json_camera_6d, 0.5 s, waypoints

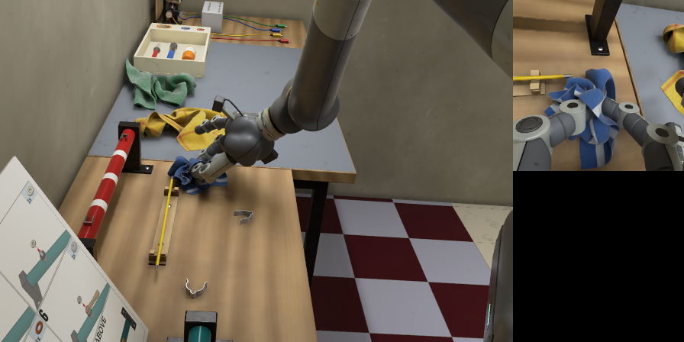R -113 -11 1139, -75 40 53, 19 -64 75, 1, tips 0 -14 176, 30 94 176, 0 11 178, -30 94 177. Base. Camera 586, 9 -87 -48
{"arm": {"position": [-0.113, -0.011, 1.139], "rotation": [-0.636, -0.660, -0.400, 0.193, -0.638, 0.746], "gripper": 0.001, "thumb": [0.000, -0.014, 0.176], "index": [0.030, 0.094, 0.176], "middle": [0.000, 0.011, 0.178], "ring": [-0.030, 0.094, 0.177]}, "base": [0.000, 0.000, 0.000]}

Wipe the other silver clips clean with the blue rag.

{"arm": {"position": [-0.109, -0.038, 1.109], "rotation": [-0.636, -0.660, -0.400, 0.193, -0.638, 0.746], "gripper": 0.000, "thumb": [0.000, -0.007, 0.173], "index": [0.030, 0.095, 0.176], "middle": [0.000, 0.001, 0.174], "ring": [-0.030, 0.094, 0.177]}, "base": [0.000, 0.000, 0.000]}
